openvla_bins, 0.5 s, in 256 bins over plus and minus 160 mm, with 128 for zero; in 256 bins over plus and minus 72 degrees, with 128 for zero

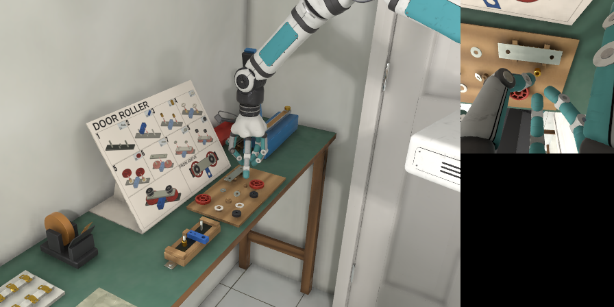R 54 20 1329, -1 90 44, 98 -9 20, 20, tips 0 -18 147, 111 -36 131, 11 14 147, -10 14 147, -111 -36 131. Camera 665, 1 -90 -44

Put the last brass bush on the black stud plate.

128 144 136 128 128 128 28 128 129 128 128 128 128 127 127 128 129 127 128 128 128 128
